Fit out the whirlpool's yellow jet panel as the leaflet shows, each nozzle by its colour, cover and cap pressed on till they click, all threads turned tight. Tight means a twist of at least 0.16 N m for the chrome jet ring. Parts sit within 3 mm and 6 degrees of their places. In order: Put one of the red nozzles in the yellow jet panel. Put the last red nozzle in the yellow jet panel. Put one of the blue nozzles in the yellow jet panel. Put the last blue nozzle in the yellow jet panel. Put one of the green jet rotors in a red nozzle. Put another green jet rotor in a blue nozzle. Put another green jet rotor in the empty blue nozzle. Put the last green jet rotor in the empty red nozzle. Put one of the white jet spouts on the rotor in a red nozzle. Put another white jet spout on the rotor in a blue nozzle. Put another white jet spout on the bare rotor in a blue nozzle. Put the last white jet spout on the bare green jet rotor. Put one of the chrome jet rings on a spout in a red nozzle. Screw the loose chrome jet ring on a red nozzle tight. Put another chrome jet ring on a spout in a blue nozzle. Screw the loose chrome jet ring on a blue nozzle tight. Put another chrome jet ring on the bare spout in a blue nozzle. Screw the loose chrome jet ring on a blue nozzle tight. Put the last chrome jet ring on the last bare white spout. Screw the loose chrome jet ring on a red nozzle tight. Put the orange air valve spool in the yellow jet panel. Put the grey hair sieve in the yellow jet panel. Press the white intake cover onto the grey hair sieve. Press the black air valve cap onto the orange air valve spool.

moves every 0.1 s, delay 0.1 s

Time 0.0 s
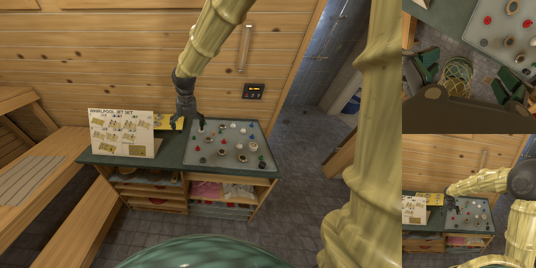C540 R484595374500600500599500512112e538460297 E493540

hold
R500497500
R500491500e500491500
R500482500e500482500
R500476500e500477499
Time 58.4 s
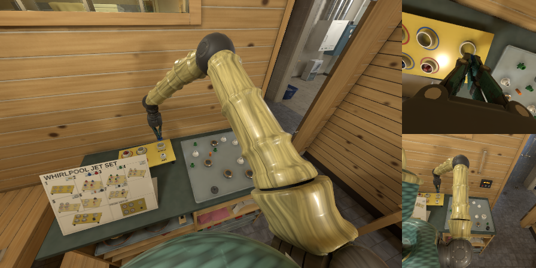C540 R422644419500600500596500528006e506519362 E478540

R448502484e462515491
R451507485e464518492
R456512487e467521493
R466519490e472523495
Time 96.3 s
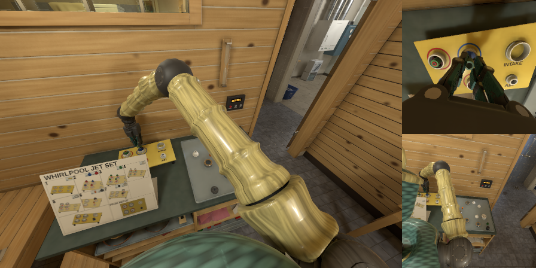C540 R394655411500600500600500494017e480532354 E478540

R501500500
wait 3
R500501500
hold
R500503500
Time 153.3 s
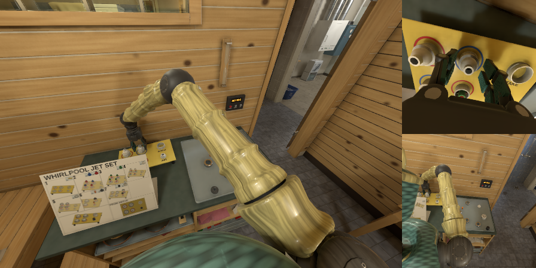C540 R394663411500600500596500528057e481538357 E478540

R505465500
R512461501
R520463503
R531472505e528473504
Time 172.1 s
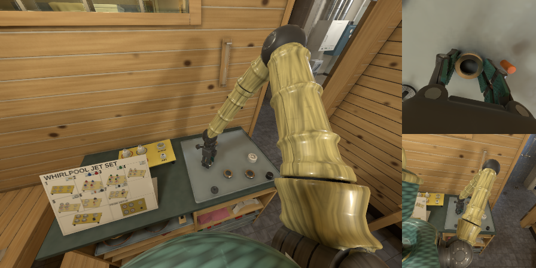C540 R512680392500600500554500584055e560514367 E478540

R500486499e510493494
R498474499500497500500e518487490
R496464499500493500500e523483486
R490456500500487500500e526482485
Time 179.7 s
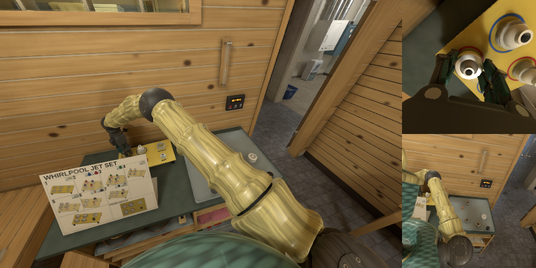C540 R372666403500600500575500433055e464551349 E478540

R499501500500532500500
R499501500500521500500e500500499
R499500500500510500500
hold
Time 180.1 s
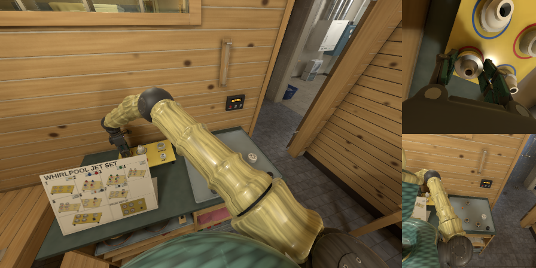C540 R372666402500600500548500412055e464551348 E478540

hold
R499500500500500500511
hold
hold
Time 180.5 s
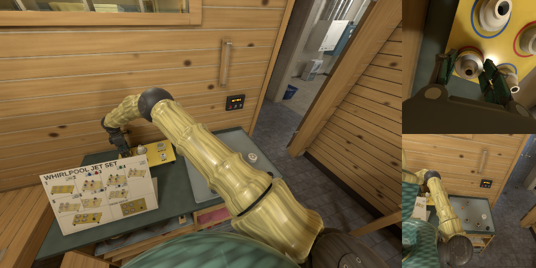C540 R372666402500600500548500412067e464551348 E478540

R500500500
R500500500500498500500
R500500500500491500500
R500500500500482500500
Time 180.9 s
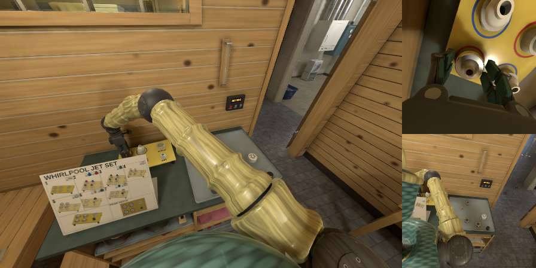C540 R372666403500600500552500415066e464552348 E478540

R501500499500470500500
R501499499500460500500
R500499500500452500500
R500500500500448500500e510508510
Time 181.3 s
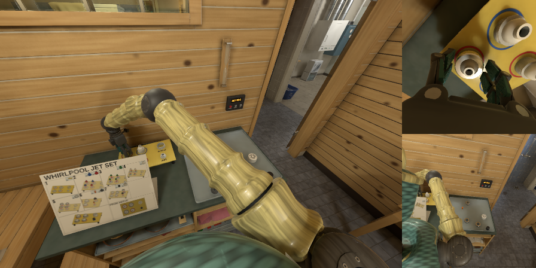C540 R372666402500600500590500456067e466553351 E478540

R500501500500446500500
R500500500500445500500
R500499500500446500500e508509509
R500500499500446500500
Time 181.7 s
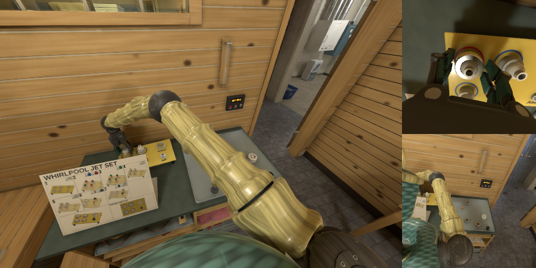C540 R372666402500600500594500535067e470557355 E478540

R500500500500446501500
R500500500500446500500e507509507
R500500500500446500500
R500500500500446500500
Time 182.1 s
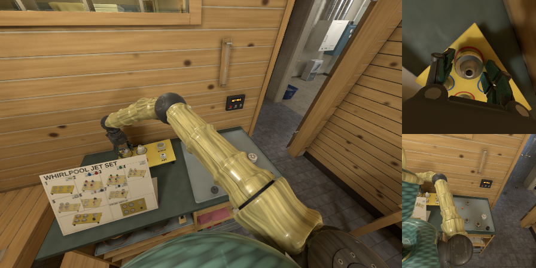C540 R372666402500600500549500587067e472559357 E478540

R500499500500446500500e508508506
R500500499500446500500
R500501500500445500500
R500500500500445500500e505510505
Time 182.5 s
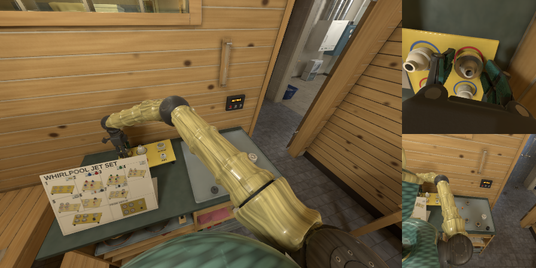C540 R372666402500600500471500596067e475563359 E478540

R500499500500447500500
R500500500500448500500
R500500500500448500500
R500500499500449500500e506508504
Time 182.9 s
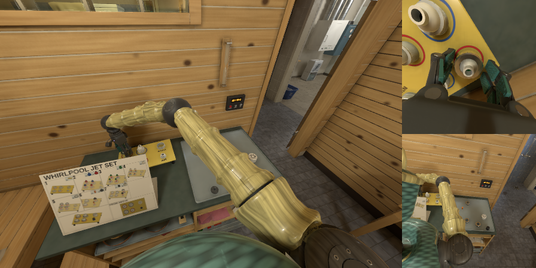C540 R372666402500600500407501537067e477566361 E478540

R500500500500449501500
R500500500500448501500
R500500500500453500500
R499500499500459500500e501508502
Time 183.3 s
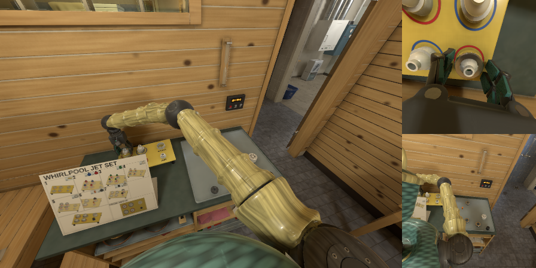C540 R372666402500600500406500465067e479569363 E478540

R500500499500473500500
hold
hold
R499500500500500500483
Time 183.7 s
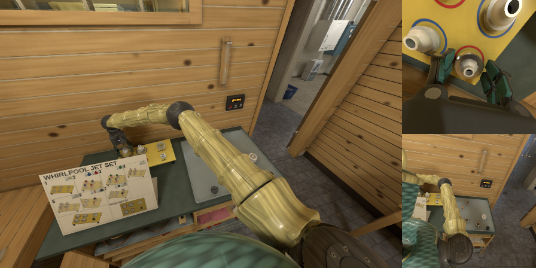C540 R372666402500600500417500444067e480570363 E478540

R499500500
hold
hold
hold
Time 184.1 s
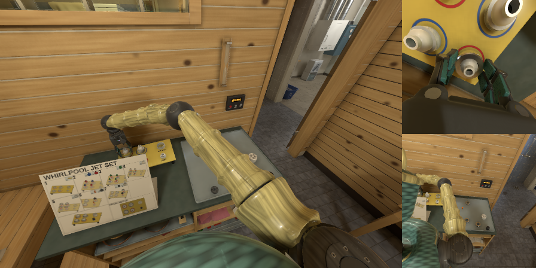C540 R372666402500600500418500443056e479570363 E478540

R500500499500506500493
R500501499500515500504
R500501499500526500500
R500501499500536500500e499497499
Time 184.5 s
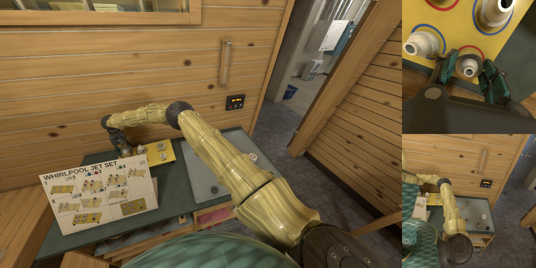C540 R372666403500600500407500462056e479569363 E478540

R499501499500544500500
R499501499500550500500
R499501499500552500500e497494497
R499501499500553500500
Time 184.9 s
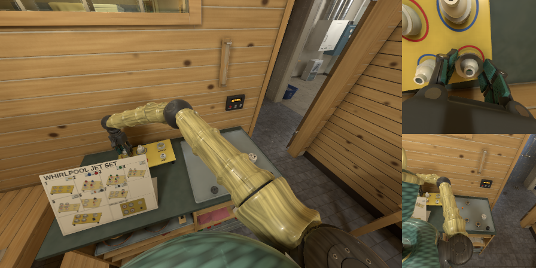C540 R372666403500600500402500522056e478568362 E478540

R499501499500553500500e497494497
R498501499500553500500
R498501499500552500500
R498501499500553500500e496494496
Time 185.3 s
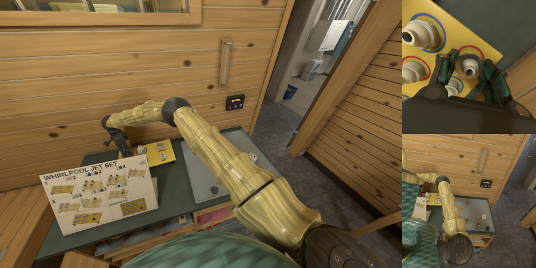C540 R372666403500600500455500589056e476564360 E478540

R498501500500553500500
R498501500500553500500
R498501500500553500500
R497501500500553500500e495496495
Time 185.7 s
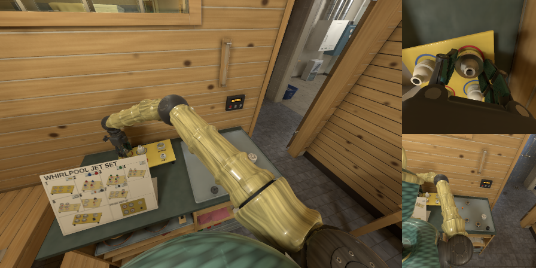C540 R372667402500600500531500595056e473561358 E478540

R498501501500553500500
R498501501500553501500
R498501501500553501500
R498501501500553500500
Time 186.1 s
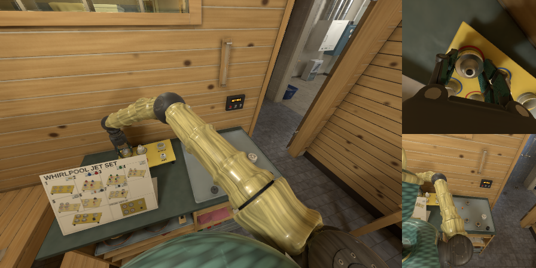C540 R372666402500600500589500546056e471557356 E478540

R498501501500553500500e492495493
R499501501501553500500
R499501501501553500500
R499501501500553500500e492494492
